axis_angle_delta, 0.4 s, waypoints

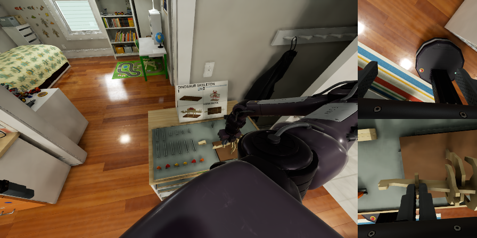R 226 -514 941, 0 0 -100, -50 -87 0, 4. L 420 275 1220, 0 0 -100, 0 -100 0, 110. Base. Head -40 48. Camera 114 -52 1589, 51 -43 -75, -64 -77 0

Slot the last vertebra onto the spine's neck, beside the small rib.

right position: 0.0 0.0 0.0; rotation: 0.03 0.11 0.99 0.5; gripper: 1.9
left position: 0.0 0.0 0.0; rotation: -0.68 -0.73 0.02 0.1
base: 0.0 0.0 0.0
head: 0.1 0.0
